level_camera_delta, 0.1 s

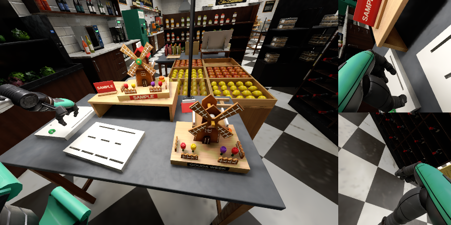R 529 157 -107, 0 100 0, 89 -1 45, 96, tips 15 -12 123, 21 106 124, 4 106 125, -13 107 122, -28 104 102. L -495 322 402, -37 93 6, -17 0 -99, 29, tips 15 -16 125, 15 -77 125, 6 -44 74, -10 -40 66, -21 -39 60. Base. Head 25 30. Camera 450, -4 62 78, 100 7 0

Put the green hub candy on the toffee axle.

R500500500 L440519507501500506501t500500500i501500500m500501500r500500501l500499500 B500500500
